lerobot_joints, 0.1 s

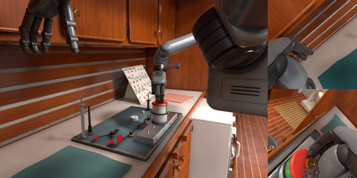R joints 83 98 -91 133 131 -54 -72, 383 -205 163, 1 -1 -100, -27 96 -1, 23, tips 17 27 123, 25 67 125, 6 66 125, -13 41 59. L joints 60 139 -39 141 114 -53 35, 425 334 398, 1 0 -100, -100 0 -1, 96, tips 17 13 122, 29 -106 123, 6 -107 125, -18 -107 121. Torso joints 764. Base. Camera 47 630 390, 49 -85 -20, -87 -50 -1
{"right_j1.pos": 83.1, "right_j2.pos": 97.8, "right_j3.pos": -91.0, "right_j4.pos": 132.9, "right_j5.pos": 131.0, "right_j6.pos": -54.4, "right_j7.pos": -72.4, "right_grip.pos": 24, "right_thumb_x.pos": 16.7, "right_thumb_y.pos": 27.1, "right_thumb_z.pos": 123.2, "right_index_x.pos": 25.3, "right_index_y.pos": 67.0, "right_index_z.pos": 124.7, "right_middle_x.pos": 5.6, "right_middle_y.pos": 66.2, "right_middle_z.pos": 124.9, "right_ring_x.pos": -13.3, "right_ring_y.pos": 40.8, "right_ring_z.pos": 58.6, "left_j1.pos": 60.3, "left_j2.pos": 138.7, "left_j3.pos": -38.7, "left_j4.pos": 141.2, "left_j5.pos": 114.3, "left_j6.pos": -53.0, "left_j7.pos": 34.8, "left_grip.pos": 100, "left_thumb_x.pos": 16.9, "left_thumb_y.pos": 12.6, "left_thumb_z.pos": 122.0, "left_index_x.pos": 29.1, "left_index_y.pos": -106.0, "left_index_z.pos": 123.5, "left_middle_x.pos": 5.6, "left_middle_y.pos": -106.9, "left_middle_z.pos": 124.6, "left_ring_x.pos": -18.0, "left_ring_y.pos": -107.0, "left_ring_z.pos": 121.0, "t1.pos": 764.1, "forward.pos": 0.0, "left.pos": 0.0, "turn_left.pos": 0.0}

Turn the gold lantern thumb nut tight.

{"right_j1.pos": 85.2, "right_j2.pos": 87.7, "right_j3.pos": -90.6, "right_j4.pos": 125.1, "right_j5.pos": 134.4, "right_j6.pos": -70.4, "right_j7.pos": -92.7, "right_grip.pos": 26, "right_thumb_x.pos": 16.6, "right_thumb_y.pos": 26.5, "right_thumb_z.pos": 123.2, "right_index_x.pos": 25.3, "right_index_y.pos": 68.4, "right_index_z.pos": 124.7, "right_middle_x.pos": 5.6, "right_middle_y.pos": 66.6, "right_middle_z.pos": 124.6, "right_ring_x.pos": -13.3, "right_ring_y.pos": 41.3, "right_ring_z.pos": 57.9, "left_j1.pos": 60.6, "left_j2.pos": 138.9, "left_j3.pos": -38.7, "left_j4.pos": 141.3, "left_j5.pos": 114.5, "left_j6.pos": -53.0, "left_j7.pos": 34.7, "left_grip.pos": 100, "left_thumb_x.pos": 16.9, "left_thumb_y.pos": 12.6, "left_thumb_z.pos": 122.0, "left_index_x.pos": 29.1, "left_index_y.pos": -106.0, "left_index_z.pos": 123.5, "left_middle_x.pos": 5.6, "left_middle_y.pos": -106.9, "left_middle_z.pos": 124.6, "left_ring_x.pos": -18.0, "left_ring_y.pos": -107.0, "left_ring_z.pos": 121.0, "t1.pos": 763.7, "forward.pos": 0.0, "left.pos": 0.0, "turn_left.pos": 0.0}
